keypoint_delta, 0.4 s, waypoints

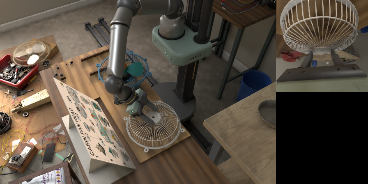R 27 863 612, 69 70 -19, 26 0 96, 61. Base. Camera 1797, -3 76 65, 100 4 0

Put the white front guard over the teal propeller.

R494351509503499510498499491 B500500500
